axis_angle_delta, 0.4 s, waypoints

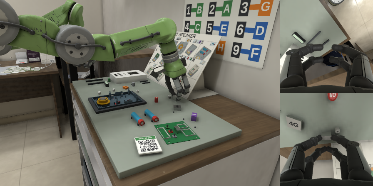R 701 -123 908, 34 -2 -94, 6 100 0, 20, tips 18 -17 146, 18 19 146, -18 5 145, -18 -5 145. L 386 235 965, 13 15 -98, -75 67 0, 18, tips 18 19 130, 18 -15 129, -18 -15 129, -18 15 129. Base. Camera 272 -703 1184, 37 85 -36, 92 -40 1

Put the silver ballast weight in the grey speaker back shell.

right position: -0.1 0.0 0.9; gripper: 0.5; thumb: 0.0 1.6 -0.6; index: 0.0 -2.2 -0.9; middle: 0.0 -1.9 -1.1; ring: 0.0 1.9 -1.1
left gripper: 2.0; thumb: 0.0 -0.2 0.1; index: 0.0 -0.4 0.1; middle: 0.0 -0.3 0.1; ring: 0.0 0.3 0.1
base: 0.0 0.0 0.0
